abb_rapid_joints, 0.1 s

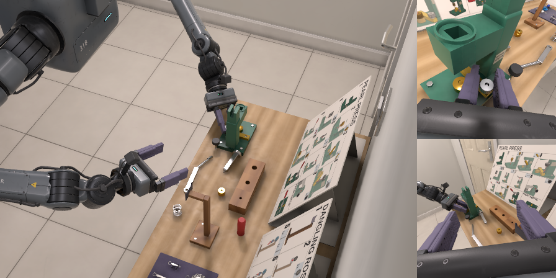R joints -45 73 21 127 -16 26 -125, 410 -246 1058, 49 85 -21, 86 -50 0, 94. L joints 5 49 -46 109 -11 -6 -144, 445 98 843, 57 -71 -42, -78 -63 0, 26. Torso joints 446. Base. Camera 815 -1004 2114, -24 61 -75, 93 37 0
T_ROB_R: MoveAbsJ [-44.5,72.7,21.4,126.6,-15.6,25.6,-124.7], vmax, fine, tool0;
T_ROB_R: g_MoveTo 94.0;
T_ROB_L: MoveAbsJ [5.2,48.9,-46.4,109.0,-10.7,-5.8,-144.3], vmax, fine, tool0;
T_ROB_L: g_MoveTo 25.7;
Set_torso [446.2];
Set_base [0.0,0.0,0.0];

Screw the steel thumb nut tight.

T_ROB_R: MoveAbsJ [-44.5,72.8,21.4,126.5,-15.6,25.7,-124.7], vmax, fine, tool0;
T_ROB_L: MoveAbsJ [2.4,51.9,-45.9,111.0,-8.8,-4.6,-144.4], vmax, fine, tool0;
T_ROB_L: g_MoveTo 24.9;
